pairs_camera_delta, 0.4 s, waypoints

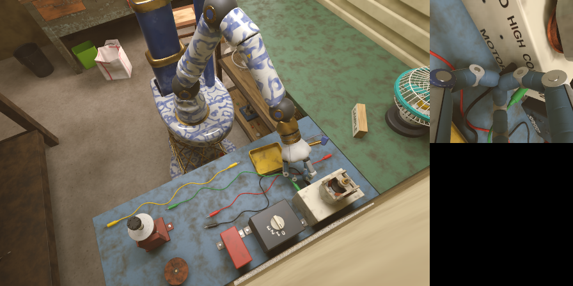R 297 119 752, 40 86 32, -57 50 -65, 1, tips 0 -11 134, 4 2 130, -10 3 133. Base. Camera 775, -7 -50 -86

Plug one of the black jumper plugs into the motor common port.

position x=+3 y=+3 z=-1 rotation rx=-0.1 ry=+0.1 rz=-0.2 grip=-1 thumb thumb_x=+0 thumb_y=+8 thumb_z=-5 index index_x=-4 index_y=-2 index_z=-3 middle middle_x=+10 middle_y=-4 middle_z=-5
